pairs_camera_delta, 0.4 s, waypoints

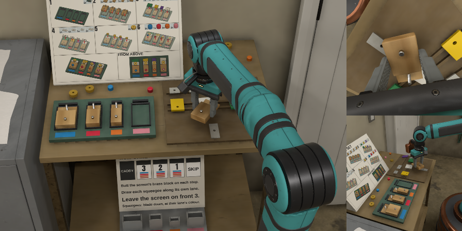R 90 -19 1684, 2 73 69, -85 -35 40, 48. Camera 1211, -1 -73 -69

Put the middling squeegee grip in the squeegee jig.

position x=-134 y=-9 z=+11 rotation rx=-0.3 ry=-19.2 rz=-16.8 grip=-10
